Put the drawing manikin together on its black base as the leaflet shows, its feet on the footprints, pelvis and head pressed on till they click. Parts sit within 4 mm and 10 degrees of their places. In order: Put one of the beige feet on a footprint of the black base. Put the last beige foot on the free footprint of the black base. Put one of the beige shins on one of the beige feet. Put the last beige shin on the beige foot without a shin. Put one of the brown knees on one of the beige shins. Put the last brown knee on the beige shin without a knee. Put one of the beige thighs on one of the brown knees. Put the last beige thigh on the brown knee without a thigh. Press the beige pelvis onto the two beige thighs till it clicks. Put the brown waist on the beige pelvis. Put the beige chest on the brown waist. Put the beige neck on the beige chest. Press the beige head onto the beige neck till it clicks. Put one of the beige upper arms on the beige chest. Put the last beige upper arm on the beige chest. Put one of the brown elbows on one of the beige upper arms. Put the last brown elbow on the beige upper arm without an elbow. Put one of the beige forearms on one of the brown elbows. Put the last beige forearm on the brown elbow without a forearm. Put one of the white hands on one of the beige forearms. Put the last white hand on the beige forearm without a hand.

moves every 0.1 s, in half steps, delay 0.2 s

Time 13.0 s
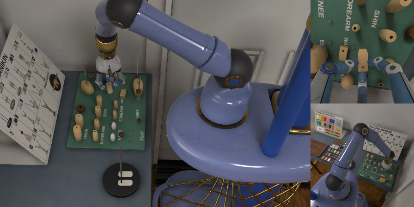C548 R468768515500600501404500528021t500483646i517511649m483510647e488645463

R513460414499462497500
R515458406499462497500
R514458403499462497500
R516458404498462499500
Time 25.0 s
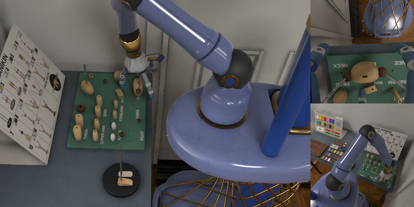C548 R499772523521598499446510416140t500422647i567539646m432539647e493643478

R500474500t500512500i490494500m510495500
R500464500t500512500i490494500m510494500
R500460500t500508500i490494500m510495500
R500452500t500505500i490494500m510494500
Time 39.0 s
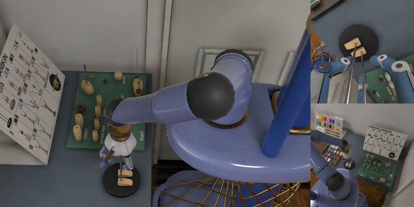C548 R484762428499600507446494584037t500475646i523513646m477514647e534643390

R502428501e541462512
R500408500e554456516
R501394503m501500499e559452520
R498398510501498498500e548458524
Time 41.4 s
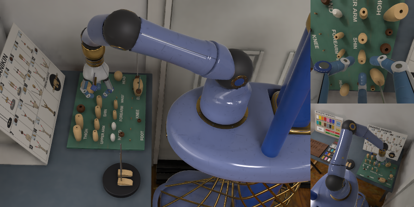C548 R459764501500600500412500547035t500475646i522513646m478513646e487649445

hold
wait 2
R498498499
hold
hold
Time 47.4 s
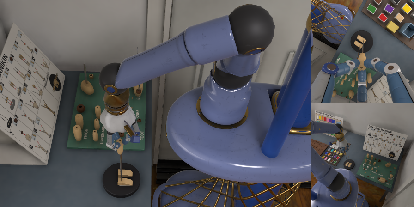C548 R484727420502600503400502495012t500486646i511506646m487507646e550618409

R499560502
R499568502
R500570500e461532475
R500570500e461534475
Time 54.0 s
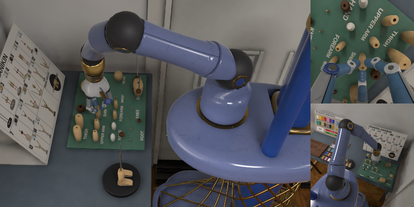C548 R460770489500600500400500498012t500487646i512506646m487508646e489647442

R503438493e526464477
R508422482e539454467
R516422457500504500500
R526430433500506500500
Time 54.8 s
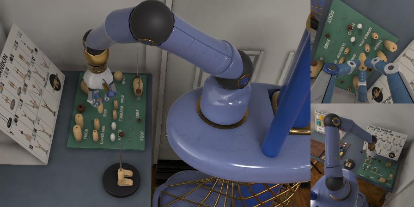C548 R466746474498600501400498502012t500487646i512506646m487508646e510628426

R536452408500510500500
R537450409500510500500
R537450409500508500500e596476465
R536452408500508500500
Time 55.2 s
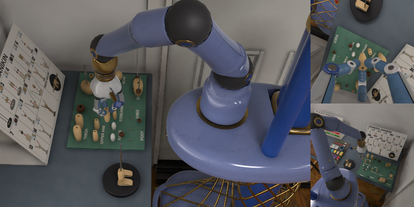C548 R474735455498600501400498508012t500487646i512506646m487508646e529619418

R535454410501508498500
R531456418501508498500
R526464435
R518476456498504499500
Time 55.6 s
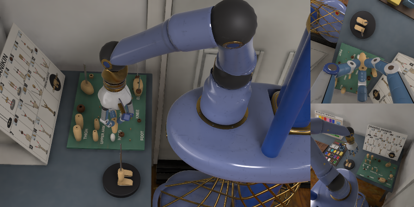C548 R481725436498600502401497514012t500487646i512506646m487508646e549616412

R508488477
hold
hold
hold
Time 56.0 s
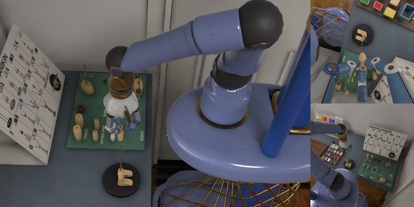C548 R485721428498600502401497517012t500487646i512506646m487508646e554616412

hold
R497514501
R497526501e483510485
R497528501e483512485
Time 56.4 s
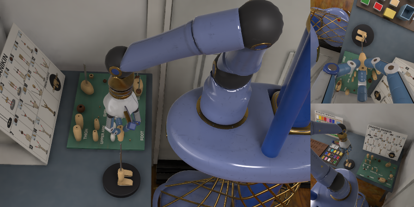C548 R485722428498600502401498517012t500487646i512506646m487508646e553616412

R500522500e488508492
R501522503
R502528501i484494491m515490491
R500546500
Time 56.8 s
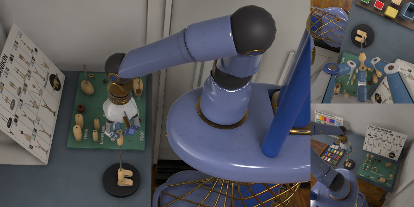C548 R484727428498600502401498516012t500487646i512506646m487508646e550618409

R500560500
R497566501
R499568502e455530479
R499570502e453532478
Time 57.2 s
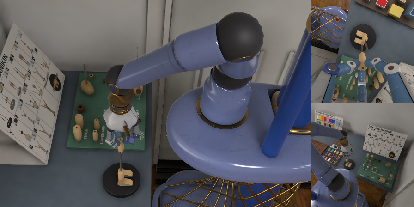C548 R484739428498600502401498516012t500487646i512507646m486507646e543622407

R497568501
R497568501
R499564502i485493491m516492491
R499550502
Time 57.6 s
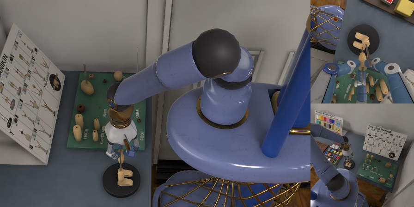C548 R484754428499600502401498517012t500487646i512507646m486506646e532629402

R497532501
R497516501
hold
hold
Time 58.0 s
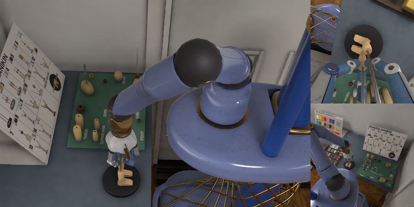C548 R485762428498600501401498517012t500487646i512507646m487507646e526633402

R499498502502500501500
hold
hold
Rt500511494m516493491
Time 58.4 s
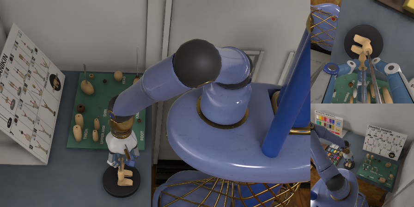C548 R485762428498600502401498517012t500487646i512507646m487507646e526633402

Rt500501500i494498498m506498498
Rt500477507i517511506m484510506
Rt500452506i542525506m458525506
Rt500440500i552530501m449530501
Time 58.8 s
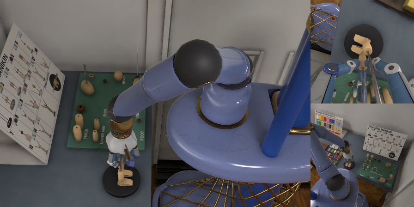C548 R484762429498600502401498517017t500483648i514508647m485508647e526633402

Rt500460497i539522497m462522497
Rt500476494i526514493m475514493
Rt500488496
Ri507504497
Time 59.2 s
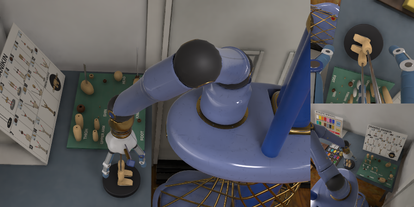C548 R484762429498600502401498517132t500425649i564537649m436537649e526633402

hold
Rt500498500
R500498500t500506500i498499500m503499500
R500490500t500514500i493496500m508496500
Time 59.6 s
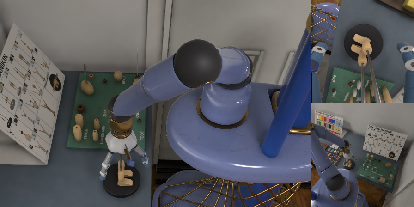C548 R484762429498600502401498517142t500417647i571541647m429541646e527633402

R501480498t500512500i490494500m511494500
R501476498t500509500i490494500m510494500
R500474500498500499500t500506500i490495500m510494500
R499478506499502497500t500505500i490495500m510494500e513492501
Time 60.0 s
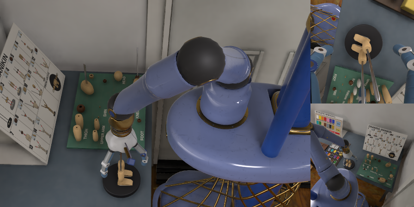C548 R484758428498600502401498517123t500431647i561535647m440535647e529631402

R500480515501506498500t500505500i490495500m510494500
R499482517500508500500t500505500i490494500m510494500
R499484517500510500500t500507500i490494500m510494500
R498492523500512500500t500508500i490494500m510494500
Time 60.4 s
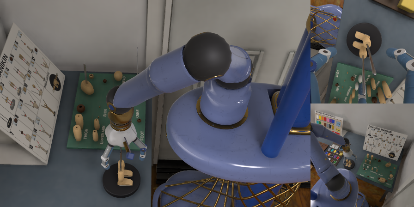C548 R484754431499600502402498520101t500438647i549529647m452528647e531629404

R500502524500516500500t500508500i490494498m510494496
R498508528500518500500t500508499i490494493m510494491
R498508528500518500500t500508499i490494489m510494488
R498510528500518500500t500509500i489494488m510494490
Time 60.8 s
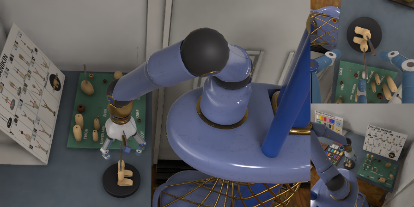C548 R484754436499600501405499531075t500447647i537521645m465520643e528629405

R499510530500518500500t500511494i490494492m510494494
R499512530500518500500t500512490i492495496m504498497e475514502
R497512530500518500500t500512488i498498499m502499499
R497512530500518500500t500512491i497498499m502499499
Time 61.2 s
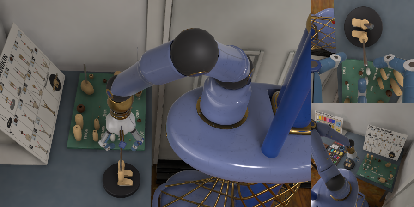C548 R484756442499600501410499543048t500461641i524514633m476514633e524631406

R497510530500518500500t500509495
R499510530500518500500t500504500
R499512530500518500500t500497503i495497498m505497498
R499512530500518500500t500497500i500500501m501500500
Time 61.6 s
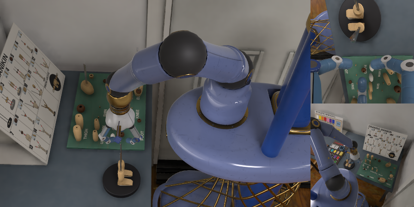C548 R483759448500600501416499555037t500473633i522513632m477513632e518633408

R497510530500518500500t500503499i501501501
R499510530500518500500t500505498
R499512530500518500500e474516512
R499512530497518501500e473518510
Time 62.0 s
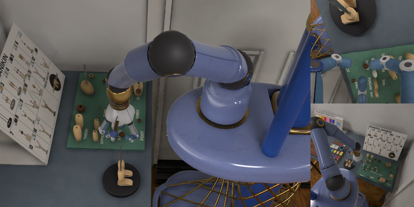C548 R483761454500600501424499565035t500473633i522512633m479513632e512636411

R499512530500518500500e474516512
R499512530500518500500e475514515
R497512530500518500500
R497514525500518500500
